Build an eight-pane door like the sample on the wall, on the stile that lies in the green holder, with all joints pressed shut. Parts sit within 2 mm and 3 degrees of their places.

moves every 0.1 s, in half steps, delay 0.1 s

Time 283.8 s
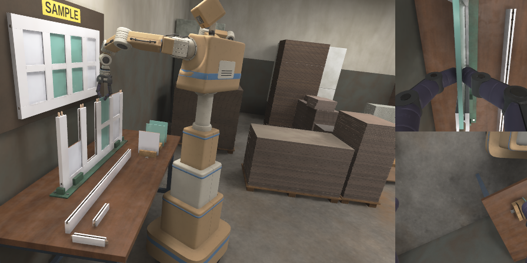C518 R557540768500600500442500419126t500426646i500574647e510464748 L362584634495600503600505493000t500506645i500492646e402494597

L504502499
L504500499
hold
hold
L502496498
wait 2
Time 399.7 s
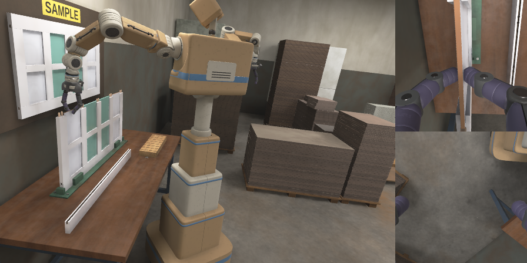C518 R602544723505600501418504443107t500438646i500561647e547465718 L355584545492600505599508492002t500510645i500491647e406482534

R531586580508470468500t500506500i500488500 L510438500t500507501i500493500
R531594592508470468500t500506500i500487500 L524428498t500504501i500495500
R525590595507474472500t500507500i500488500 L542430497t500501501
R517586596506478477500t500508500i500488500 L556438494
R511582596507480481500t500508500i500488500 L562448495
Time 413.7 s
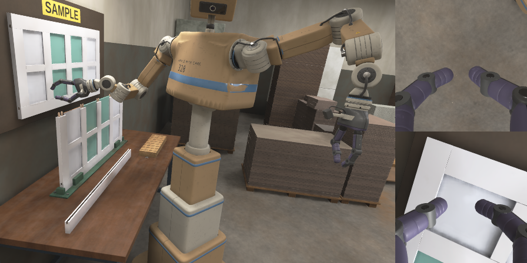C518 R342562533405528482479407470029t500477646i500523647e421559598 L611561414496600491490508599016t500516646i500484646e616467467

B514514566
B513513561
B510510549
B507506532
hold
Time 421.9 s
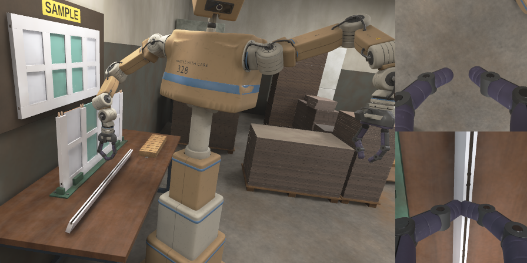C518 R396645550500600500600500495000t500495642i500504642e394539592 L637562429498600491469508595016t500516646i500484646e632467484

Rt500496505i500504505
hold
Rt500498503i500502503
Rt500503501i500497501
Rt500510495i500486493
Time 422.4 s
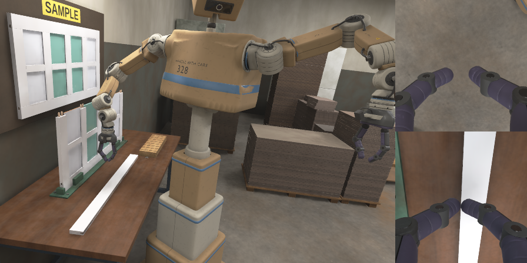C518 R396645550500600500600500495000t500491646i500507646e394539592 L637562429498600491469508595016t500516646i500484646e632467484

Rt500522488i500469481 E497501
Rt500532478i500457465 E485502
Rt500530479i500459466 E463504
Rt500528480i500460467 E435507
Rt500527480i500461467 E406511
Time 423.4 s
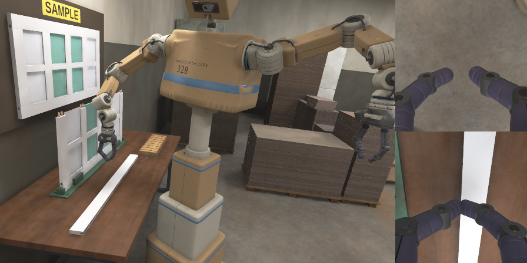C518 R396645550500600500600500495000t500495643i500504644e394539592 L637562429498600491469508595016t500516646i500484646e632467484

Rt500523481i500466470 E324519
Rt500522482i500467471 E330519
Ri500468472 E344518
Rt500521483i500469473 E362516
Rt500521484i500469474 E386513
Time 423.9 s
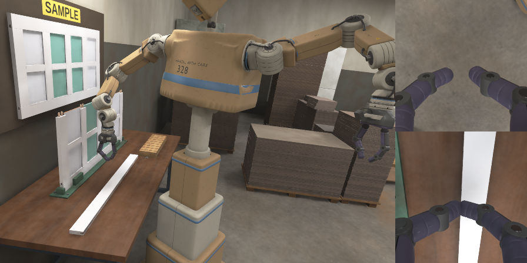C518 R396645550500600500600500495000t500494640i500503642e394539592 L637562429498600491469508595016t500516646i500484646e632467484

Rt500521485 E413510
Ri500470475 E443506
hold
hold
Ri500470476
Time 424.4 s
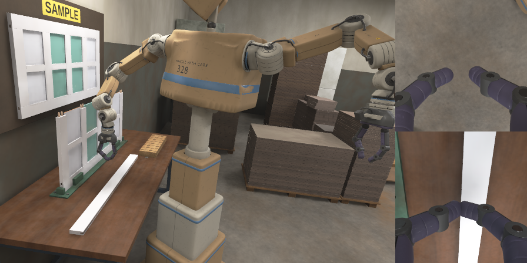C518 R396645550500600500600500495000t500494640i500503641e394539592 L637562429498600491469508595016t500516646i500484646e632467484

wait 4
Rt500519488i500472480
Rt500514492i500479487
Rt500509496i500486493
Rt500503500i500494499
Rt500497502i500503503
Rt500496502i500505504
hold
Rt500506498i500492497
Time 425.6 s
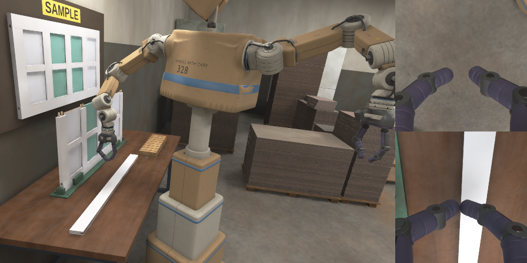C518 R396645550500600500600500495001t500490643i500507645e394539592 L637562429498600491469508595016t500516646i500484646e632467484

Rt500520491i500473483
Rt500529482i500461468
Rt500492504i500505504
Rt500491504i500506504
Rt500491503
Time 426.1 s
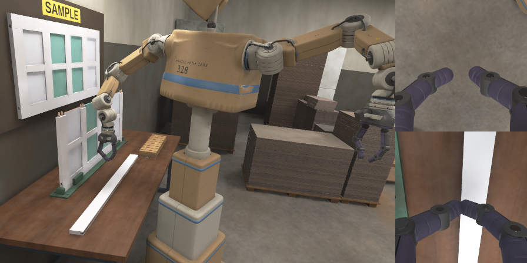C518 R396645550500600500600500495000t500492643i500505645e394539592 L637562429498600491469508595016t500516646i500484646e632467484

Rt500496501i500502501
R502498508492500500500t500486500i500518500 L495502503500502500500t500508500i500492500
R504498517480500501500t500476501i500528500 L487510505500508500500
R510500531463500501500t500471501i500534500 L470526512500518500500
R513500542445500503500t500480500 L451546518500528498500
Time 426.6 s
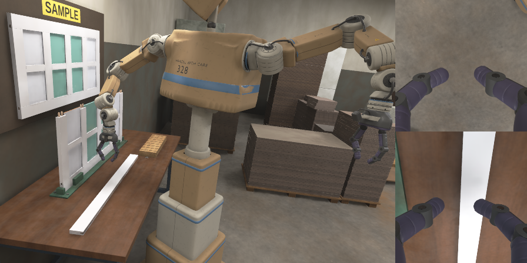C518 R397645552500600491600499495041t500469646i500527648e394537596 L635564429498600491473508596029t500523646i500478646e632467484

R511498545441500504500i500513499 L432562525501536498500
R507496537450500504500 L416576525501546498500
R504496524466500504500t500500499i500501499 L409582525501550498500
Rt500501500 L407586525501550498500
R500498502494500501500 L405586525501550498500
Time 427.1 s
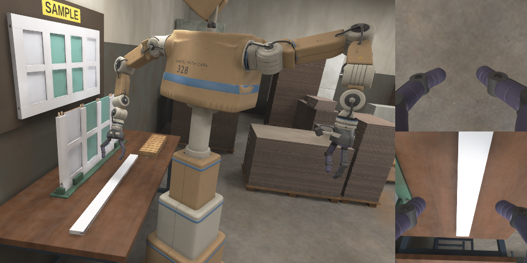C518 R399645559498589454600500495073t500455645i500544647e399530611 L615582435497600493510507599032t500524646i500476646e634474478

Rt500501501i500499500 L405584525501552498500
R500498500 L405582524501552498500
L402582522501552498500
L407572517501550498500
L412562510501546498500
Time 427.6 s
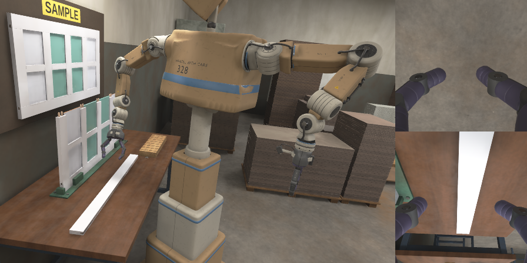C518 R399645559498588453600500495071t500456646i500544647e400530612 L590605441497600496554505584032t500524646i500476646e630492456

L427536497500536498500
L445506485500524498500
L449474478500520500500
L439448480502520500500
L423430488501524498500
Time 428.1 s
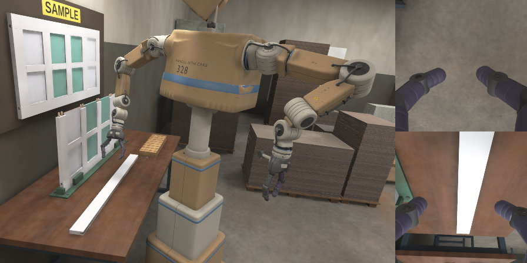C518 R399645559498588453600500495071t500456646i500544647e399530612 L573608438497600498575504566032t500524646i500476646e620506442

L410420495501530498500
L403414501501532498500e411500431
L401414506501534498500e389468425
L401412508501534496500e377440427
L403414509501534496500e377420444
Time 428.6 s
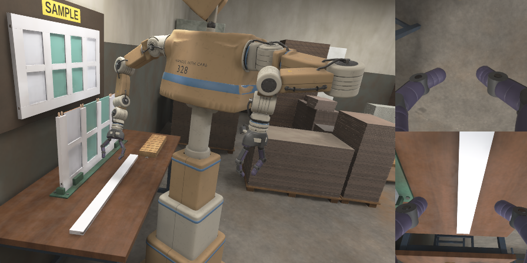C518 R399645559498588453600500495071t500456646i500544647e400530612 L548588437498600499590503543032t500524646i500476646e601506428

L410418512501532496500e382406465
L418426512501530498500e401404483
L438442509501522498500e427418497
L458458504502516500500e452438506
L480478503502508500500e475464506
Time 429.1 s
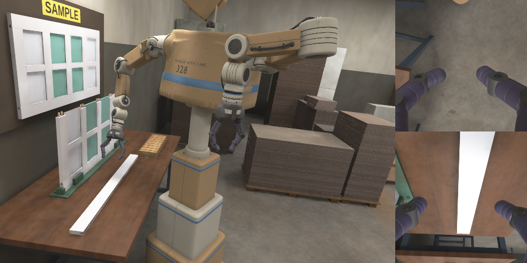C518 R399645559498588453600500495071t500456646i500544647e400530612 L528570439500600499598500519032t500524646i500476646e574484420

L494490501
hold
hold
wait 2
R504496501 L504500499
L505500497
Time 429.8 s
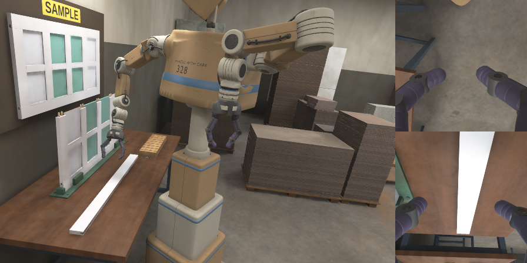C518 R399645559498588453600500495071t500456646i500544647e400530612 L526568440500600500599500517032t500524646i500476646e571479421

hold
hold
hold
R502500501 L502502501
R502510501e502514501 L502512501e503536495
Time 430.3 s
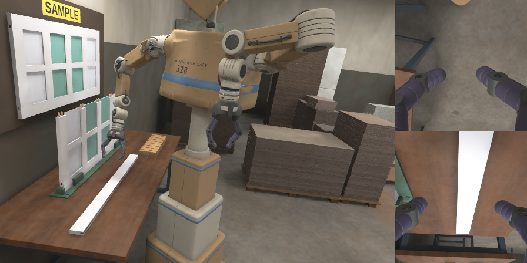C518 R399645559498588453600500495071t500456646i500544647e400530612 L526568439500600500599500517032t500524646i500476646e572479421

R502526501e503530503 L502528501e504570491
R504542501e505546505 L504542501e504586491
R502550500e509556502 L504552501e500578494
R502552500e509556502 L504552501e499562496
R500544502e505548503 L502544501e500548498
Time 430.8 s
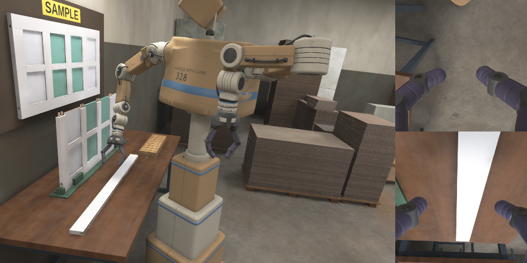C518 R399655559498588453600500495071t500456646i500544647e401539613 L526578439500600500599500517032t500524646i500476646e572495419

R502544501e503548503 L502544501e500546500
R502540501e503544503 L502542501e500544500
R502530501e499536504 L502532500e500538500
R502516500e497522505 L502518500e502524501
Re499508502
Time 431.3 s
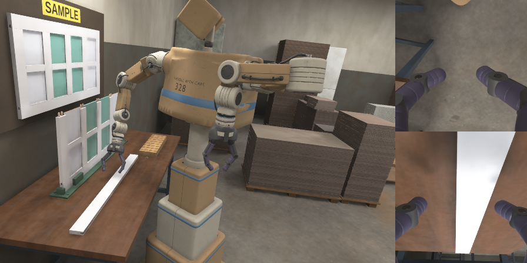C518 R399666560498588453600500495071t500456646i500544647e402551614 L526589439500600500599500517032t500524646i500476646e572507419

L502498501
hold
hold
R508496506488500501500
R512496516475500500500
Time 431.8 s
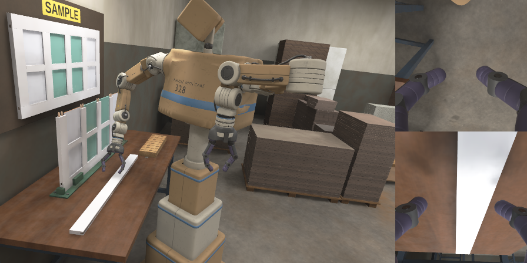C518 R399666559498588453600500495071t500456646i500544647e402552614 L526589439500600500599500517032t500524646i500476646e572507419

R521494526459502502500
R526492529447502503500
R526492529451500504500
R522492521466500504500
R515496513480500503500
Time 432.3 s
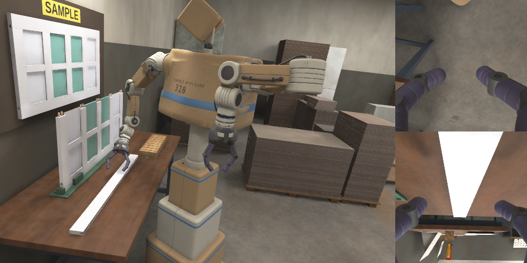C518 R404664565497566425600499495071t500456646i500544647e413559619 L526589439500600500599500517032t500524646i500476646e572508419

hold
hold
hold
R502498500500528465500
R502498501497554431500
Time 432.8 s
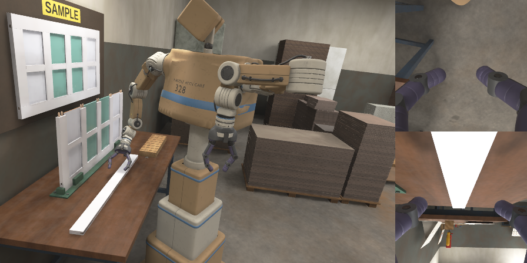C518 R405664566496561421600498494071t500456646i500544647e418563620 L526589439500600500599500517032t500524646i500476646e572508419

R502496501496566417500
R502496501495568415500
R502496500495568413500
R502498500495568413500
R502498500495566415500
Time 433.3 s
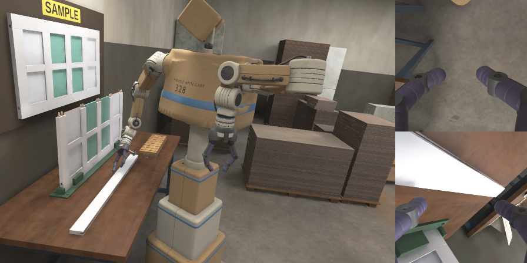C518 R405664566496561421553434446071t500456646i500544647e421563622 L526589439500600500599500517032t500524646i500476646e572508419

R502498500495568415500
R500498502495566415500
R500498502495566415500
R502498501497568412500
R502496500495566415500
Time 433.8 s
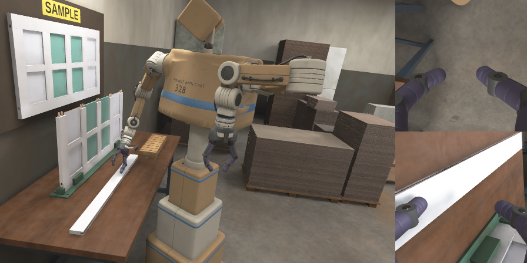C518 R405664566496561421459427445071t500456646i500544647e425564624 L526589439500600500599500517032t500524646i500476646e572508419

R502496500495568413500
R502498501495568413500
R502498501495566415500
R502498500496562418500
R502496500497540447500
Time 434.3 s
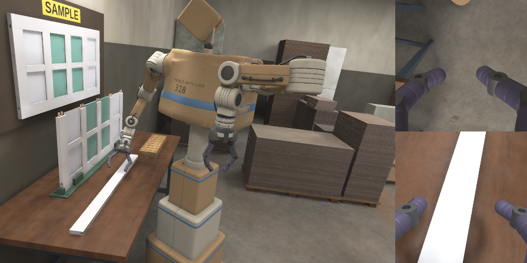C518 R405664566496562421402484493071t500456646i500544647e430565624 L526589439500600500599500517032t500524646i500476646e572508419

R502496500499516480500
hold
hold
R500508492
R500520482
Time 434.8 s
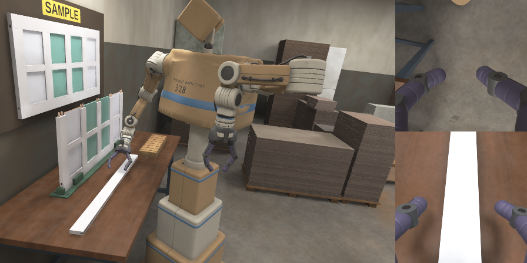C518 R405664565496562421400500505071t500456646i500544647e432566624 L526589439500600500599500517032t500524646i500476646e572508419

R499534469
R499542461
R498544459
R499542463
R499534471
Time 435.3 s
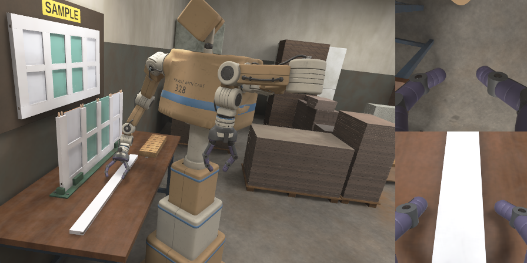C518 R404674557496561421400500505071t500456646i500544647e430575614 L526589439500600500599500517032t500524646i500476646e572508419

R501526477
R500516484
R501510489
R501504496
hold
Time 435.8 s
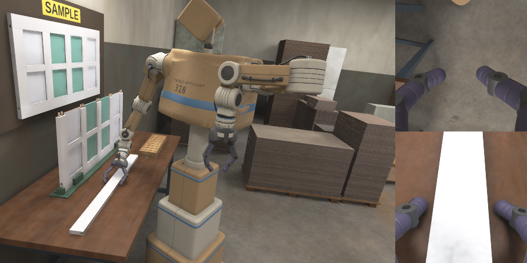C518 R404680552496562421400500505071t500456646i500544647e428580604 L526589439500600500599500517032t500524646i500476646e572508419

hold
Rt500504500i500495500
hold
Rt500505500i500495500
Rt500505500i500495500
Rt500505500i500495500
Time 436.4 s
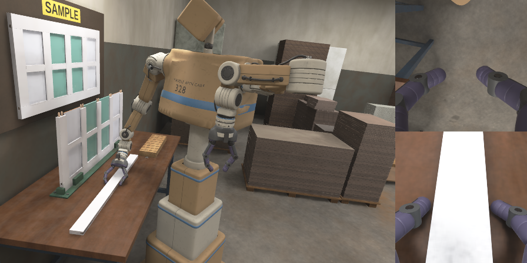C518 R404680552496562421400500505062t500460646i500539647e428580604 L526589439500600500599500517032t500524646i500476646e572508419

Rt500505500i500495500
Rt500505500i500495500
Rt500505500i500495500
Rt500506499i500492499
Rt500519495i500472492
Rt500531488i500456481
Rt500535485i500451476
Rt500536485i500451475
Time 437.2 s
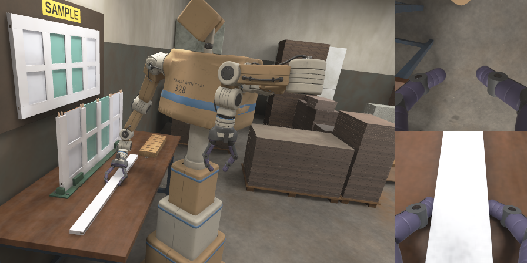C518 R404680552496562421400500505048t500468646i500532646e428580604 L526589439500600500599500517032t500524646i500476646e572508419

Rt500535486
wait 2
R500488502
R500476502
R500462502498500500500
R502452501
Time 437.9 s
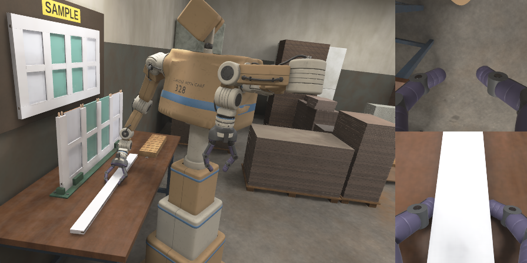C518 R404678552496562422400500505047t500469645i500532646e428579606 L526589439500600500599500517032t500524646i500476646e572508419

R502438501 L504498501
R502428501e507454562
R502424501e504450559
R502424500
R502438500
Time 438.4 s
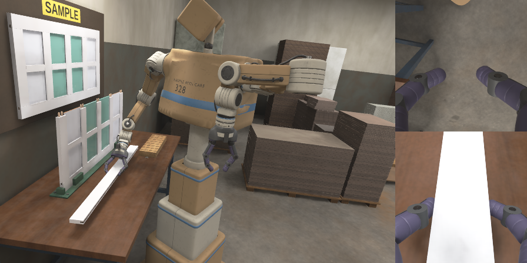C518 R404664552496562422400500505047t500469645i500532646e431569621 L526589439500600500599500517032t500524646i500476646e572508419

R504458499
R502478500
R502488500
hold
hold
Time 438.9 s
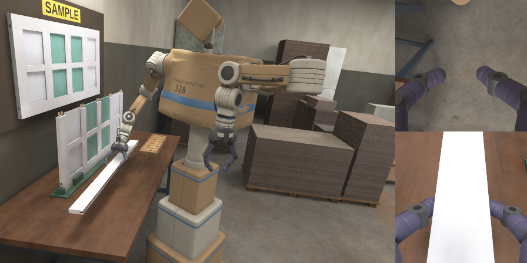C518 R404655552496562421400500505047t500469645i500532646e432563627 L526589439500600500599500517032t500524646i500476646e572508419

E502500
E512499
E532496
E559493
E588490
E615487
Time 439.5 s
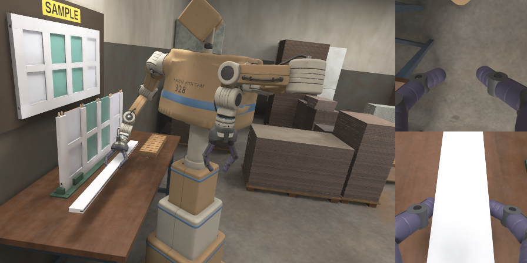C518 R404655552496561421400500505047t500469645i500532646e432563627 L526589439500600500599500517032t500524646i500476646e572508419

E637485
E656483
E670481
E677480
E676480
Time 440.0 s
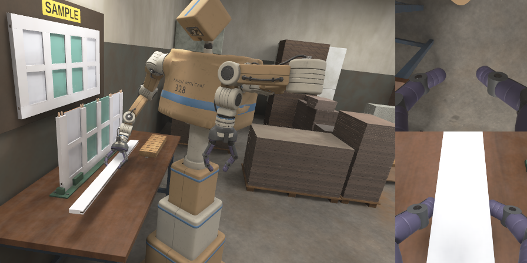C518 R404655552496561421400500505047t500469645i500532646e432563627 L526589439500600500599500517032t500524646i500476646e572508419

E671481
E659483
E643484
E620487
E592490
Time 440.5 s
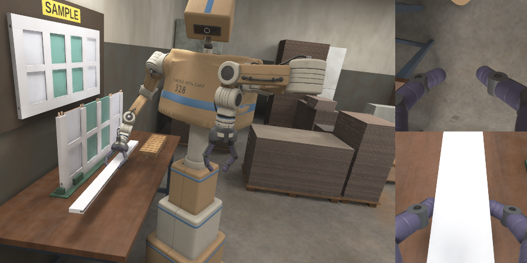C518 R404655552496561421400500505047t500469645i500532646e432563627 L526589439500600500599500517032t500524646i500476646e572508419

E562493
hold
hold
hold
hold
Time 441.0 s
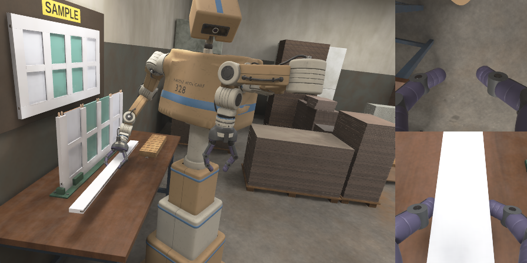C518 R404655552496561421400500505047t500469645i500532646e432563627 L526589439500600500599500517032t500524646i500476646e572508419

hold
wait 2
R508492494499498504500
R512488484498494508500
R524484466497488516500
R534478448493482523500
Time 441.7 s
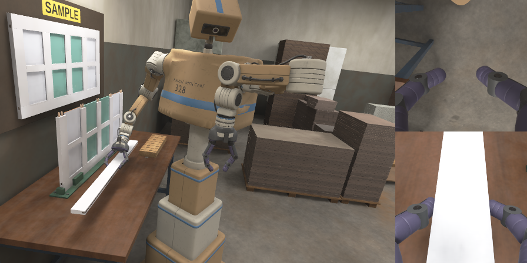C518 R406654549496561421400496502047t500469645i500532646e432563627 L526589439500600500599500517032t500524646i500476646e572508419

R541474435491478529500
R544472430491476531500
R544472434491478529500
R540474441492480525500
R530480459496484518500
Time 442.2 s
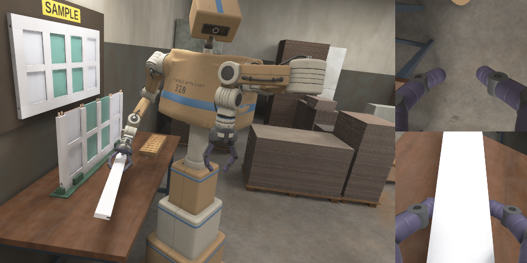C518 R416648532497554416405471484047t500469645i500532646e435567625 L526589439500600500599500517032t500524646i500476646e572508419

R520486474497490512500
R508490490497496505500
hold
hold
hold
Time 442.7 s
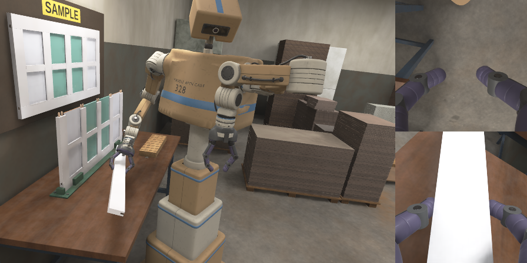C518 R419646527499552415409464479047t500469645i500532646e436569623 L526589439500600500599500517032t500524646i500476646e572508419

L502496500
R502486500e502492500 L502488500e500490500
R502470500e511478498 L502472502e500474500
R502454500e516464500 L502456502e500460500
R502450502e518462500 L503452503e502456500
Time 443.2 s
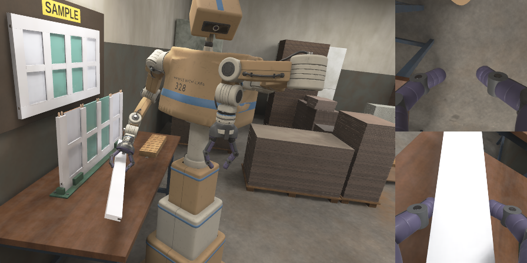C518 R419643527499552415409464479047t500469645i500532646e436567623 L526585439500600500599500517032t500524646i500476646e572505419

R502452502e519464498 L504454501e502458500
R502464502e517472496 L502466500e500468500
Re514490493
R502492500 L502496502
hold
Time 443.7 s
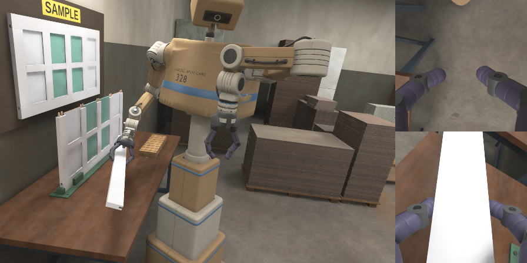C518 R419635527499552415409464480047t500469645i500532646e441559623 L526578439500600500599500517032t500524646i500476646e572496419

hold
R502496502
hold
B500500497
B500500492
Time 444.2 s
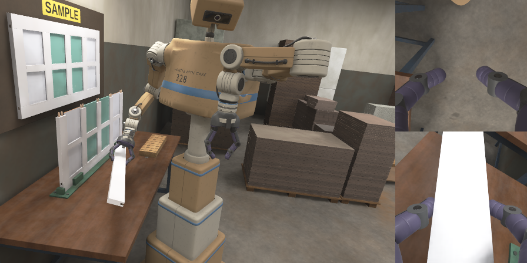C518 R419635527499552415409464480047t500469645i500532646e441559622 L526578439500600500599500517032t500524646i500476646e572496419

B500500486
B500500480
B500500474
B500500469
R502496502500500502500 B500500464
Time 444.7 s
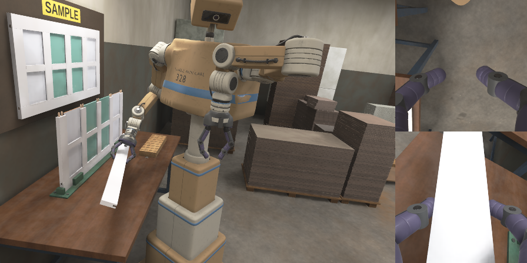C518 R419635533493552415408464486047t500469645i500532646e446559626 L520578438500600500599500510032t500524646i500476646e565496416

B500500459
B500500454
R502496500500500500500 B500500448
B501500444
B501500439
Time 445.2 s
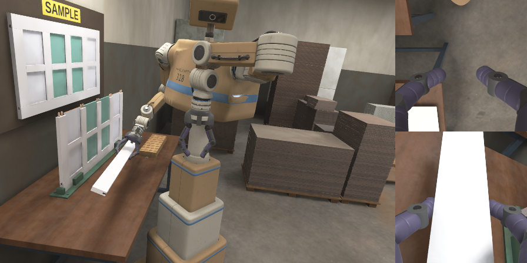C518 R419635548479552417407464501047t500469645i500532646e461559635 L504578438500600500600500494032t500524646i500476646e546496409

B500500435
B500500430
B500500427
R502494502 B500500425
B500500421
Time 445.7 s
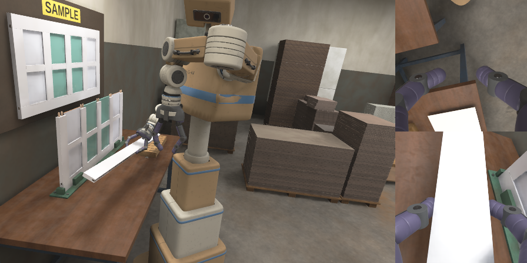C518 R425635571459552425410464523047t500469645i500532646e486559644 L480578443500600500595500470032t500524646i500476646e515496404

B501500420
B501500416
B500500413
B500500412
B500500413
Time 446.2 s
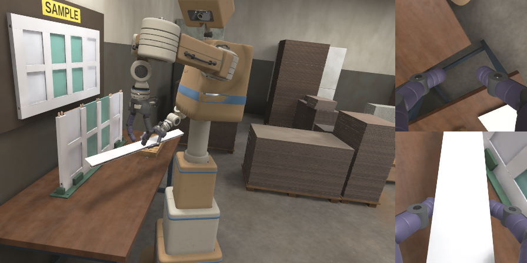C518 R439635594439553440421464549047t500469645i500532646e519559647 L454578456500600500582499443032t500524646i500476646e476496409

B500500409
B501500410
B501500411
B500500410
B500500410
